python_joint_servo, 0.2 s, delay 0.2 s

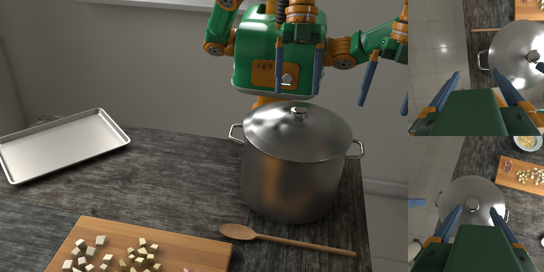R joints 150 -9 -109 58 -50 84 -127, 392 66 285, 49 8 -87, 16 -99 1, 68. L joints 153 47 -122 76 -56 101 -154, 381 251 263, 25 -12 -96, 1 -99 12, 80. Torso joints 786. Camera 1212 55 720, -79 -19 -58, -23 97 0
right.servo_j([2.615, -0.165, -1.898, 1.012, -0.878, 1.462, -2.212])
right.gripper.move(0.068)
left.servo_j([2.663, 0.827, -2.124, 1.323, -0.972, 1.761, -2.684])
left.gripper.move(0.080)
torso.move(0.786)

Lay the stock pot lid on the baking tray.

right.servo_j([2.612, -0.185, -1.891, 1.006, -0.893, 1.434, -2.214])
left.servo_j([2.665, 0.833, -2.126, 1.326, -0.989, 1.754, -2.693])
